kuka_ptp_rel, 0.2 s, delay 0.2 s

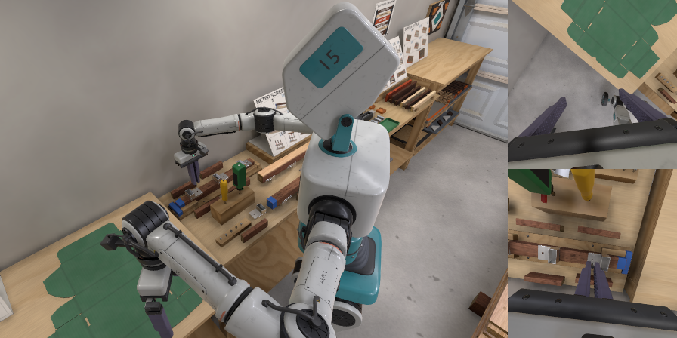R joints 81 10 -82 39 -100 87 57, 626 -145 119, 0 0 -100, 47 88 0, 8. L joints 4 110 14 105 114 -101 38, 346 455 358, 0 0 -100, 33 -94 0, 128. Torso joints 356. Base. Camera 63 718 1020, 25 -72 -64, -95 -32 -1

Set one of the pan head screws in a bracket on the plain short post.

R: PTP_REL {A1 -0.36, A2 -0.15, A3 -0.09, A4 -0.38, A5 -0.10, A6 -0.42, A7 -0.21}
R: GRIP(0.0)
L: PTP_REL {A1 -0.05, A2 0.04, A3 0.02, A4 -0.01, A5 0.02, A6 0.03, A7 0.00}
